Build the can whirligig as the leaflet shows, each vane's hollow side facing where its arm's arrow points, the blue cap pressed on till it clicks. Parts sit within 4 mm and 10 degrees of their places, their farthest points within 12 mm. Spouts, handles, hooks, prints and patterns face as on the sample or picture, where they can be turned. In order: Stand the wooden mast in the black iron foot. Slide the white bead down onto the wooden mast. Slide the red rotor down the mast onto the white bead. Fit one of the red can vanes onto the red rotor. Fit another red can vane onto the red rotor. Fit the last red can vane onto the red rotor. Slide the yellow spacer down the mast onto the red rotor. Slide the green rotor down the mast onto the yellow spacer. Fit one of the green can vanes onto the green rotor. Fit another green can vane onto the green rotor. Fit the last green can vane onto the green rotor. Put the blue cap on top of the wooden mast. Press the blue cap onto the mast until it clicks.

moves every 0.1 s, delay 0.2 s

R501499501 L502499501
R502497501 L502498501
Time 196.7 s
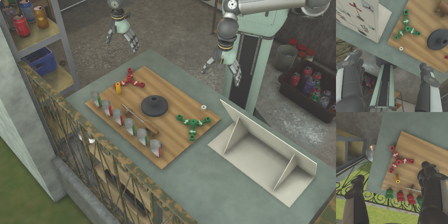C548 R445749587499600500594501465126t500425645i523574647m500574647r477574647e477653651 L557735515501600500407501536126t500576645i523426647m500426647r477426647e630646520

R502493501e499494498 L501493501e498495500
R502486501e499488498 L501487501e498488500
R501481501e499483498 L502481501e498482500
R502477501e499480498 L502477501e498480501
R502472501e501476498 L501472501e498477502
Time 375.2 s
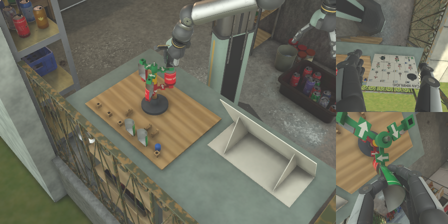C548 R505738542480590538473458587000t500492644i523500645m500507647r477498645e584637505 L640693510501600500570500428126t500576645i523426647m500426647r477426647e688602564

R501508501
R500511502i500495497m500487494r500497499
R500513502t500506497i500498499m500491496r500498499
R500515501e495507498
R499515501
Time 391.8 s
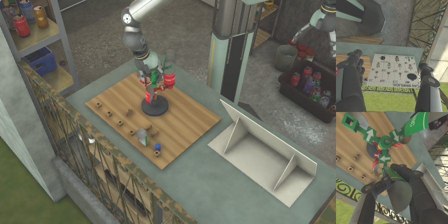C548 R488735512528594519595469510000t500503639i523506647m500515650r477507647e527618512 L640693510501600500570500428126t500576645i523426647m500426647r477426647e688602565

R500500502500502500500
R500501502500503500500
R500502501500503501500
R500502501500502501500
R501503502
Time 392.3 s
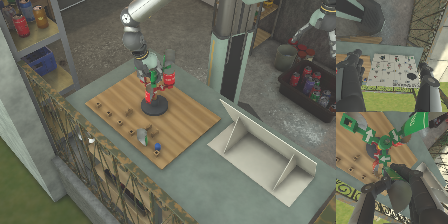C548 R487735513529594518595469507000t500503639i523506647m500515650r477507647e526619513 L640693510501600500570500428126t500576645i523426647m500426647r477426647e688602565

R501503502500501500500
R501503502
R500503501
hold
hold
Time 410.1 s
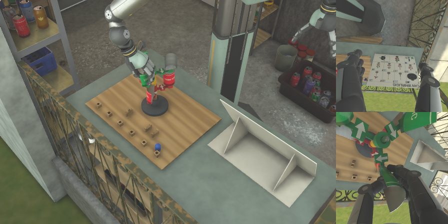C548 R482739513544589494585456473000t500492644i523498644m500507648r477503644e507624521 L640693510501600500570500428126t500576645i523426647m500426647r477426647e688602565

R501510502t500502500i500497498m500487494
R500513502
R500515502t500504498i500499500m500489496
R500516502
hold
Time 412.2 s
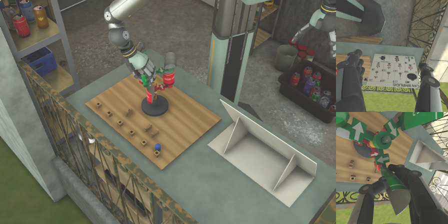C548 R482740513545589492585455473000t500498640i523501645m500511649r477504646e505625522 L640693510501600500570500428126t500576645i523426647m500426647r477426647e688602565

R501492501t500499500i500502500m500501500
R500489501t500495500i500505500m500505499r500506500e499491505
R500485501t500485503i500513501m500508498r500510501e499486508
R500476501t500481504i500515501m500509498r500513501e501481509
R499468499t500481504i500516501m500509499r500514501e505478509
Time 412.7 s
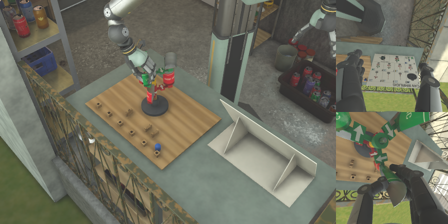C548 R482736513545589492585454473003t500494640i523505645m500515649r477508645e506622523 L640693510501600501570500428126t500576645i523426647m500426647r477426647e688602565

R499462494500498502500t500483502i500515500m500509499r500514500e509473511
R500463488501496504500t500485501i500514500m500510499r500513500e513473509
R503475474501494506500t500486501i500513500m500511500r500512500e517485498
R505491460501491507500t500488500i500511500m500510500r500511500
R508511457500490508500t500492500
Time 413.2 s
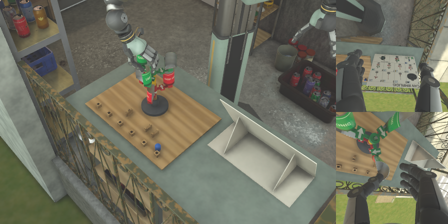C548 R481720510543590494587457475038t500471644i523526646m500527647r477526646e510609528 L640693510501600501570500428126t500576645i523426647m500426647r477426647e688602565

R509526462500490509500t500497500
R510535469499490509500i500502500e521527471
R510540475499490509500e522532471
R509543481498491509500
R509545484498490509500
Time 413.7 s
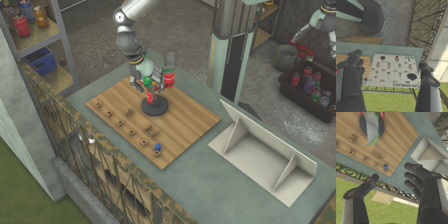C548 R484727489529596501595471492058t500461645i523536646m500537647r477537646e521615517 L640693509501600501570500428126t500576645i523426647m500426647r477426647e688602565

R508545486498490509500
R507546486497490509500
R506547487497491509500
R506546487497491508500
R505545487497492507500
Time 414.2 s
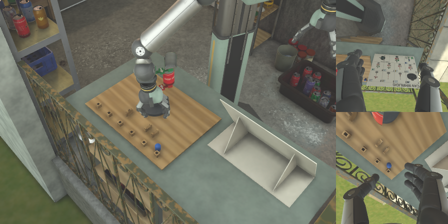C548 R488756478510599502599489513059t500461645i523537646m500537647r477537646e532633505 L640693510501600500570500428126t500576645i523426647m500426647r477426647e688602565

R504545488497493506500e514548492
R503542490e511553497
R503538493e503548502
R502527496e499534504
R501515500e498521503
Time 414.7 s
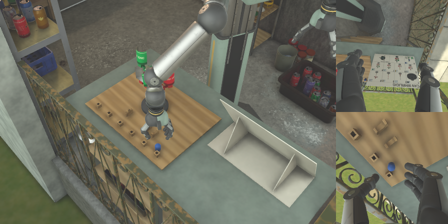C548 R490781470501600500597499524059t500461645i523537646m500537647r477537646e539657501 L640693510501600500570500428126t500576645i523426647m500426647r477426647e688602565

R501506502e498510502
hold
hold
hold
hold
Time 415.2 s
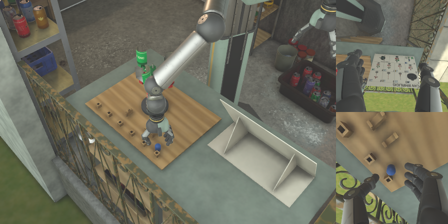C548 R491787469501600499597499524059t500461645i523537646m500537647r477537646e539667502 L640693510501600500570500428126t500576645i523426647m500426647r477426647e688602565

hold
R499502501500499501500t500503500i500497500m500497500r500497500
R499506500t500507500i500493500m500493500r500493500e498513502
R500509500t500510500i500490500m500490500r500490500e500516504
R500510501t500512500i500489500m500489500r500489500e498516504
R500510501t500512500i500488500m500488500r500488500e498515505
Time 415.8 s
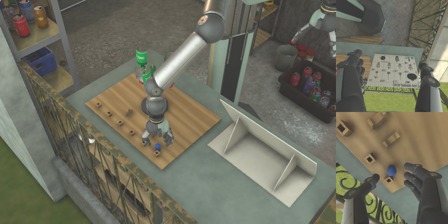C548 R490789469500600499597500525054t500463645i523534646m500534647r477535646e539669502 L640693510501600500570500428126t500576645i523426647m500426647r477426647e688602565

R500510501t500512500i500490500m500490500r500490500e496515505
R500509502t500503500i500499500m500498500r500498500e496513505
R500507503i500499500m500499500r500499500e497512504
R501503502t500501500i500498500m500499500r500497500
Rt500505499m500497499r500497499
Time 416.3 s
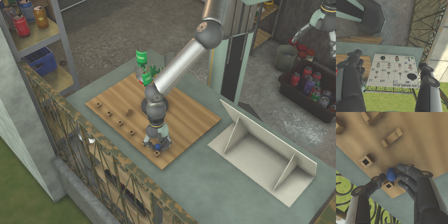C548 R490794469500600499597500525025t500477645i523520647m500520647r477520647e538676504 L640693510501600500570500428126t500576645i523426647m500426647r477426647e688602565

Rt500509498i500496499m500495499r500496499
Rt500501500i500501500m500499500r500501500
Rt500502499i500499500m500497499r500499500
Rt500505498i500497499m500494498r500497499
Rt500508497i500496499m500493498r500496499
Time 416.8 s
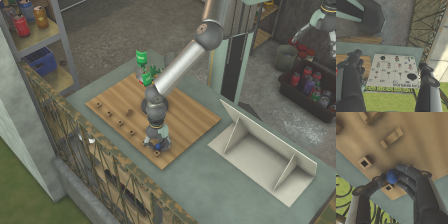C548 R490796469500600499597500525023t500480645i523518646m500521647r477518646e538678505 L640693510501600500570500428126t500576645i523426647m500426647r477426647e688602565

hold
Ri500498500m500493498r500498500
Rm500492498
Rt500505499
R501492501
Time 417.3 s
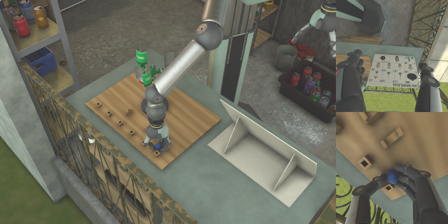C548 R490796469500600499597500525022t500481644i523515645m500521647r477514645e538678505 L640693510501600500570500428126t500576645i523426647m500426647r477426647e688602565

R502483502t500504499
R506471506t500504499m500493498
R510460510t500503499m500494498
R513452513i500501500r500501500
R513450517500499500500t500502500
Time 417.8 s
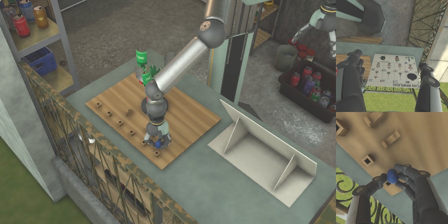C548 R491789470500600499597500525022t500481644i523514646m500521647r477514645e542673502 L639693510501600501570500428126t500576645i523426647m500426647r477426647e688602565

R511449519501494500500
R509450521501490500500m500493498
R508451523501486500500
R507451526501483500500m500494499
R505452528501483499500m500495499e514470503
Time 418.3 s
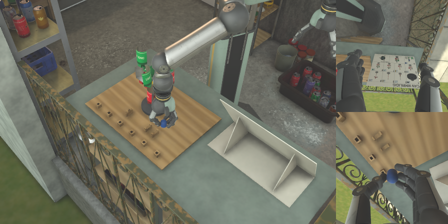C548 R497763478500600499595501532023t500480645i523515646m500520647r477515645e558654499 L640693510501600501570500428126t500576645i523426647m500426647r477426647e688602565

R503452530501483499500e507463505
R500455532500482499500r500501501e502460507
R497457535501482500500e501464508
R493459538501482500500t500503499e498465509
R491463539501483500500i500501501m500496499e493467510
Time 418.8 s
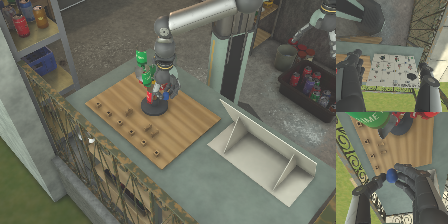C548 R499737493500600499579500561023t500480645i523515646m500520647r477515646e565636502 L640693510501600501570500428126t500576645i523426647m500426647r477426647e688602565

R488466542501483499500t500502499e489473509
R485470544501482499500e484473510
R481480546501482500500e478481507
R479491545501483500500e474495502
R482510537501488500500
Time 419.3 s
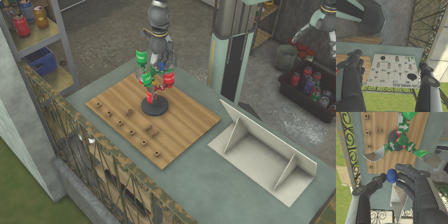C548 R493718515500600500555500583023t500479645i523516646m500520647r477516646e561618507 L640693510501600501570500428126t500576645i523426647m500426647r477426647e688602565

R487525525500494500500m500495499
R493525512
R498516504
R501507502
hold
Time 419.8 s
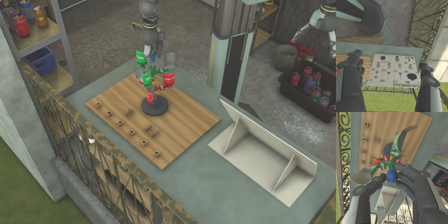C548 R485724532501600501539499592023t500479645i523516647m500520647r477516646e547621506 L639693510501600500570500428126t500576645i523426647m500426647r477426647e688602565

hold
hold
hold
hold
hold
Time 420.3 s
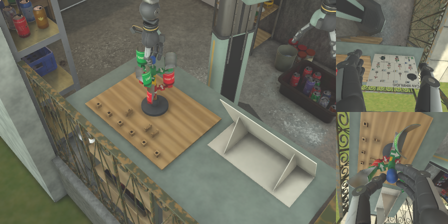C548 R485726532500600501539499592023t500479645i523516647m500520647r477516646e546622506 L640693510501600500570500428126t500576645i523426647m500426647r477426647e688602565

hold
hold
hold
R501501501501500499500
R501504501502500498500
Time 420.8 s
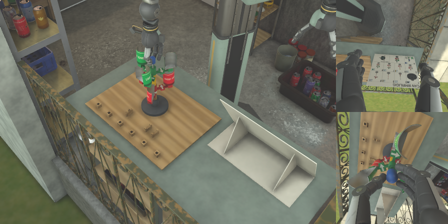C548 R485726532500600501539499592023t500479645i523516647m500520647r477516646e546622506 L640693510501600500570500428126t500576645i523426647m500426647r477426647e688602565

R501505502502500499500
R501505502502500499500
R501505502
R501505502500500500500
R501505502
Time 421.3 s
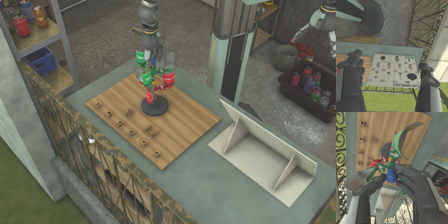C548 R485728532502600504539495592023t500479645i523516647m500520647r477516646e545624505 L640693510501600500570500428126t500576645i523426647m500426647r477426647e688602565

R501505502
R500505502
R500505501
hold
hold
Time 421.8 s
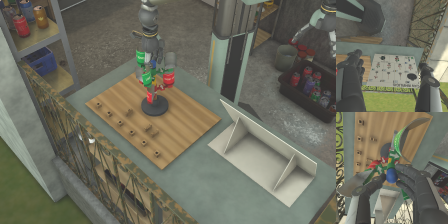C548 R485732532503600504539495592023t500479645i523516647m500519647r477516646e544626505 L640693510501600500570500428126t500576645i523426647m500426647r477426647e688602565

R501500502t500503500
hold
Rm500497499
Rt500501500m500499500
R501501502t500500499m500501500
Rt500499499i500501500r500501500
R501499501t500499500i500502500m500501500r500502500
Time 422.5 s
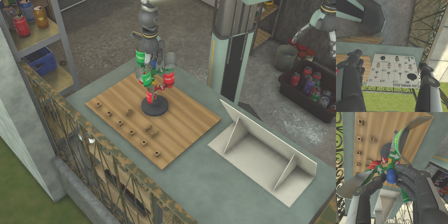C548 R485733532502600504539495592023t500479645i523516647m500520647r477516646e544627504 L640693510501600500570500428126t500576645i523426647m500426647r477426647e688602565

R501498501t500498500m500501500
R500497502t500496500i500504500m500503500r500504500
R500494502t500495500m500503500
R501491502499500501500t500497500
R501486502497500502500
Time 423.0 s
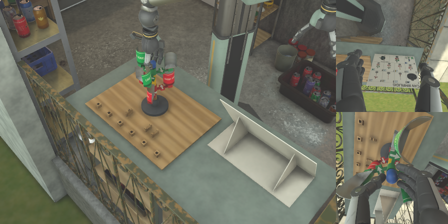C548 R485732532503600504539495592028t500476645i523519647m500522647r477519646e544627504 L640693510501600500570500428126t500576645i523426647m500426647r477426647e688602565

R501483502496500502500i500503500r500503500
R501485501t500501500
R501490502499500501500
R500494501
R500498501499500500500
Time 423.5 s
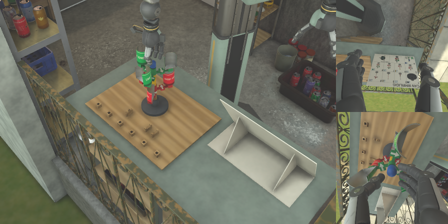C548 R485725532500600500539500592032t500474645i523523647m500524647r477522646e546622506 L640693510501600500570500428126t500576645i523426647m500426647r477426647e688602565

R500499501
hold
hold
hold
R500498501t500503500i500496500m500495499r500497500
R499498499t500507500i500493500m500492499r500493500
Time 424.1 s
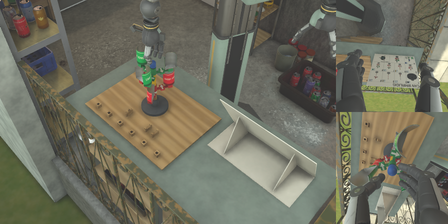C548 R485725532500600499539501592031t500475645i523523647m500524647r477523646e546622506 L640693510501600500570500428126t500576645i523426647m500426647r477426647e688602565

Rt500510500i500490500m500489500r500490500
Rt500510500i500495500m500495500r500494500
Rt500505500i500495500m500495500r500495500
Ri500499500m500499500r500499500
Rt500504498i500497499m500496499r500497499
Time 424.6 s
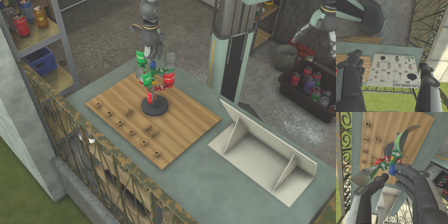C548 R485724531500600499539501592012t500484645i523515647m500515647r477514646e546621506 L640693510501600500570500428126t500576645i523426647m500426647r477426647e688602565

Rt500501500i500498500m500498500r500499500
R500501502t500501500i500499500
R500504502t500505498i500497499m500497499r500498499
R501505501t500500501i500499500m500499500r500499500
R501505501t500501500i500499500m500499500
R501506502t500503499i500498500m500498500r500498500
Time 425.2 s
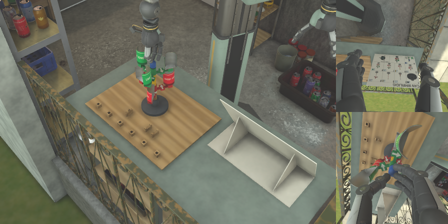C548 R485726531500600499539501592004t500488644i523511646m500510646r477512646e546622506 L640693510501600500570500428126t500576645i523426647m500426647r477426647e688602565

R501508503t500507497i500496499m500497500r500496499
R501511502t500506498r500497499
R501513502t500498502i500502501m500506504r500501501
R501515502i500503501m500507505
R501517503t500498502m500508506
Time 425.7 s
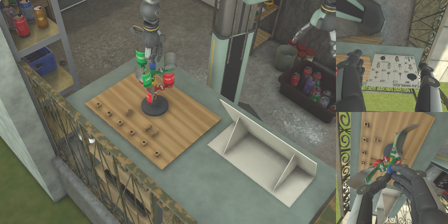C548 R485727532499600499539501592000t500489644i523508646m500506643r477509646e545623505 L640693510501600500570500428126t500576645i523426647m500426647r477426647e688602564

Rm500509506
Rm500511507
Rm500513508
Rm500514508
Rm500515509
Rt500497501i500502500m500520509r500503500
R500511501t500493501i500506500m500526509r500506500
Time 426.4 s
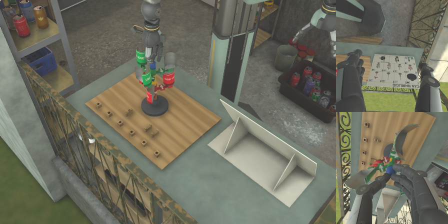C548 R485727533498600498539502592000t500487645i523511647m500505642r477511647e545624505 L641693510500600500570500428126t500576645i523426647m500426647r477426647e688603564

R500506501t500488501i500509500m500531509r500509500
R500501501t500483501i500511500m500538508r500511500
R501497502t500488500i500509500m500537507r500509500
Rt500495499m500516501
R501498503t500500499m500492497
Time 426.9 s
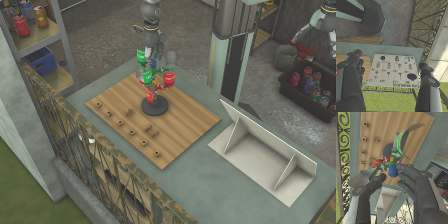C548 R485727533500600499539501592039t500475646i523521647m500532650r477521647e545623506 L640693509501600501570500428126t500576645i523426647m500426647r477426647e688603565

R502501504m500485497
R502503503m500487497
R501507502
R500511501
R500512501
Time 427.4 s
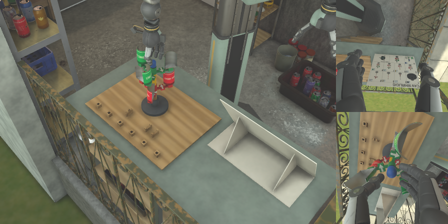C548 R485728533500600499539501592036t500473645i523524647m500527647r477525647e545624505 L640693510501600500570500428126t500576645i523426647m500426647r477426647e688602565

R500510501
R501505502
R501501502
hold
hold
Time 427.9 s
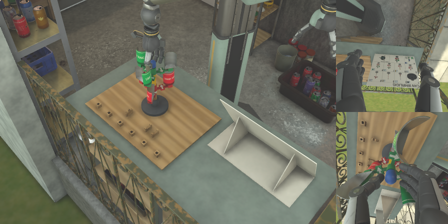C548 R485733533500600499539501592034t500473645i523525647m500525647r477525647e543627505 L640693510501600501570500428126t500576645i523426647m500426647r477426647e688602565

Rt500501500i500498500m500498500r500498500
Rt500505500i500495500m500495500r500495500
Ri500495500m500495500r500495500
Rt500505500i500495500m500495500r500495500
Rt500502500i500499500m500499500r500499500
Ri500499500m500499500r500499500
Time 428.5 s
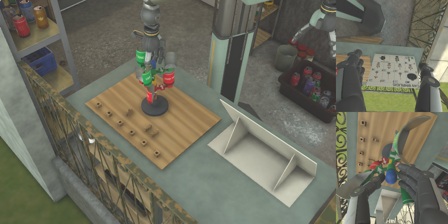C548 R485733533500600499539501592027t500476645i523521647m500521647r477521647e543627505 L640693510501600500570500428126t500576645i523426647m500426647r477426647e688602565

Rt500502500i500499500m500499500r500499500
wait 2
Ri500499500m500498500r500499500
hold
Rr500499500
Rt500502499m500497499
R500497502i500499500r500499500
R500495502
R501494502
R501494502
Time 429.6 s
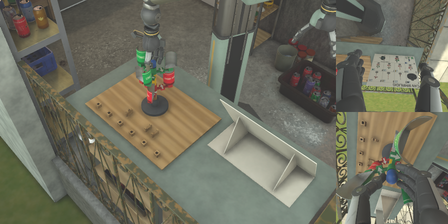C548 R485733533500600499539501592023t500479645i523517647m500520647r477517647e543627505 L640693510501600500570500428126t500576645i523426647m500426647r477426647e688602565

hold
R501497501
hold
hold
hold
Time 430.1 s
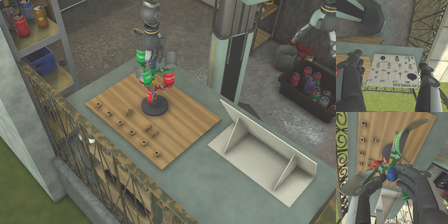C548 R485731533500600499539501592024t500478645i523517647m500520647r477517647e544626505 L640693510501600500570500428126t500576645i523426647m500426647r477426647e688602565

R501500502m500498500
Rt500501500m500499500
Rt500499500m500501500
Ri500501500r500501500
Rt500498500i500502500m500501500r500502500
R500498502m500501500
R500494502t500497500i500504500m500503500r500504500
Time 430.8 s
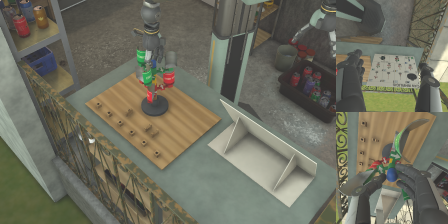C548 R485731533500600499539501592026t500478645i523517647m500521647r477517647e544626505 L640693510501600500570500428126t500576645i523426647m500426647r477426647e688602565

R501489502t500494500i500508500m500506500r500509500
R501483501t500492500i500510500m500507499r500510500
R501477501t500495500e508485504
R501467502t500497500e511480507
R503458500e517477508
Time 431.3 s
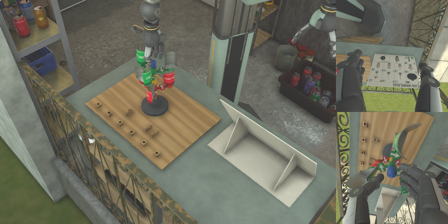C548 R485727533500600499539501592036t500472645i523525647m500526647r477525647e545623505 L640693510501600501570500428126t500576645i523426647m500426647r477426647e688602565

R511458492e527476509
R520464482e536468516
R528474475e541475516
R532480470e543486512
R531484471
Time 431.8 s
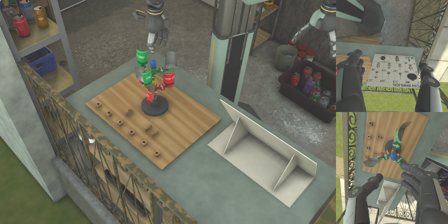C548 R491706527499600499539501592042t500470645i523529647m500529646r477529647e557609511 L640693510501600501570500428126t500576645i523426647m500426647r477426647e688602565

R529486472
R521489480
R513493489
R506497496
hold
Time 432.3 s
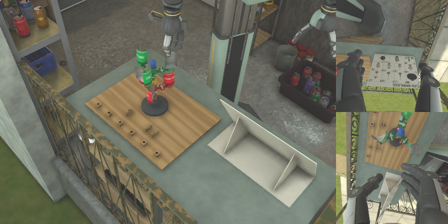C548 R505699513499600499540501592042t500470645i523529647m500529646r477529647e576605517 L640693509501600501570500428126t500576645i523426647m500426647r477426647e688602565

R500499502500500500500
hold
hold
hold
hold
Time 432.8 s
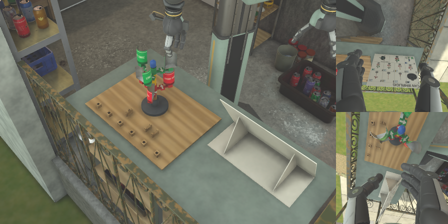C548 R506698512500600499539501592042t500470645i523529647m500529646r477529647e578605518 L640693510501600500570500428126t500576645i523426647m500426647r477426647e688602565

hold
hold
hold
hold
hold
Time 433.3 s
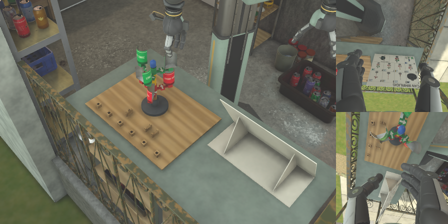C548 R506698512500600499539501592042t500470645i523529647m500529646r477529647e578605517 L640693510501600500570500428126t500576645i523426647m500426647r477426647e688602565

hold
hold
hold
hold
hold
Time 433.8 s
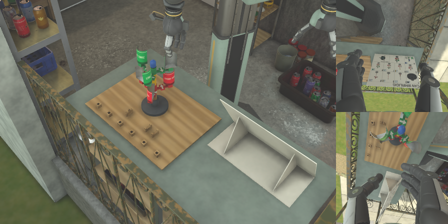C548 R506698512500600499539501592042t500470645i523529647m500529646r477529647e578605517 L640693510501600500570500428126t500576645i523426647m500426647r477426647e688602565

done
